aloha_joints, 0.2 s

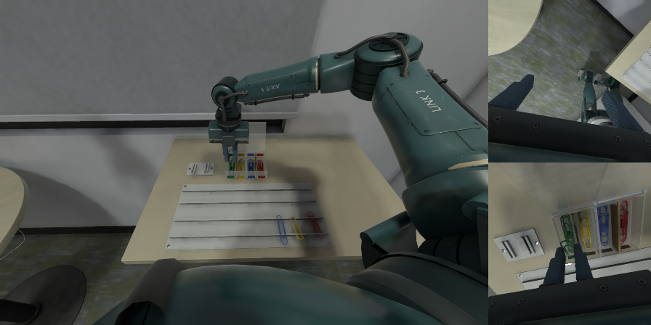R joints 105 30 -115 88 -75 73 -105, 510 -150 62, 0 1 -100, -38 -93 -1, 15. L joints -8 137 20 84 136 -101 11, 390 395 374, 0 0 -100, 0 -100 0, 110. Torso joints 373. Base. Head -22 44. Camera 105 -31 443, 67 -27 -69, -38 -93 0
[-0.135, 2.388, 0.356, 1.470, 2.375, -1.755, 0.190, 1.00, 1.834, 0.532, -2.011, 1.536, -1.314, 1.272, -1.839, 0.14, 0.373, 0.000, 0.000, 0.000, -0.389, 0.768]

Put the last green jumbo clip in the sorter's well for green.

[-0.135, 2.388, 0.356, 1.470, 2.374, -1.754, 0.190, 1.00, 1.816, 0.527, -2.025, 1.533, -1.326, 1.247, -1.837, 0.26, 0.374, 0.000, 0.000, 0.000, -0.386, 0.767]
